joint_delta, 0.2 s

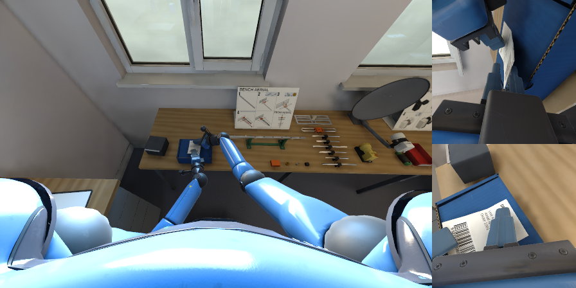R joints -22 31 46 56 -49 102, 623 149 99, 27 78 -57, 95 -32 1, 0. L joints -26 -9 91 -70 -44 -15, 540 150 107, 90 28 -33, -35 0 -94, 14. Torso joints 660. Base. Camera 100 2 874, 55 2 -83, 3 -100 0

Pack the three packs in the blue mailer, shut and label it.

R499503491498501499500 L496494506500496501500 B500500500
